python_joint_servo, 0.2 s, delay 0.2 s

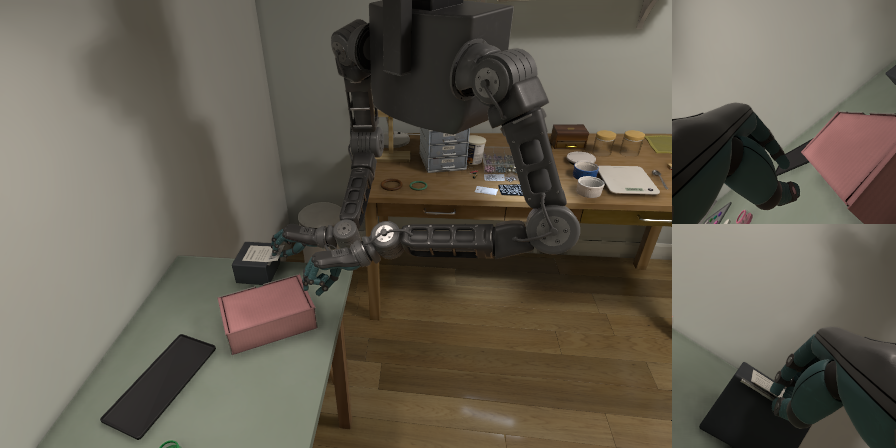R joints -13 7 -37 85 92 83 -70, 396 -212 85, 49 -52 -70, 48 -51 71, 0, tips 15 40 123, 24 54 125, 6 56 125, -10 41 61. L joints 2 38 -52 112 -36 -31 57, 448 66 159, 53 -13 -84, -69 51 -51, 9, tips 15 -30 125, 16 -64 125, 6 -44 74, -10 -40 66. Torso joints 604. Base. Camera 876 829 925, -46 -69 -55, -80 60 -7
right.servo_j([-0.234, 0.118, -0.644, 1.480, 1.613, 1.443, -1.228])
right.gripper.move(0.000)
right.move_thumb(0.015, 0.040, 0.123)
right.move_index(0.024, 0.054, 0.125)
right.move_middle(0.006, 0.056, 0.125)
right.move_ring(-0.010, 0.041, 0.061)
left.servo_j([0.040, 0.666, -0.909, 1.952, -0.631, -0.534, 0.995])
left.gripper.move(0.009)
left.move_thumb(0.015, -0.030, 0.125)
left.move_index(0.016, -0.064, 0.125)
left.move_middle(0.006, -0.044, 0.074)
left.move_ring(-0.010, -0.040, 0.066)
torso.move(0.604)
base.move(0.000, 0.000, 0.000)

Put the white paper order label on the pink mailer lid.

right.servo_j([-0.235, 0.126, -0.647, 1.494, 1.627, 1.443, -1.239])
right.move_thumb(0.016, 0.047, 0.121)
right.move_index(0.022, 0.049, 0.123)
right.move_middle(0.006, 0.049, 0.122)
right.move_ring(-0.010, 0.041, 0.058)
left.servo_j([0.040, 0.658, -0.911, 1.946, -0.635, -0.535, 0.994])
left.move_index(0.015, -0.064, 0.125)
left.move_middle(0.006, -0.043, 0.073)
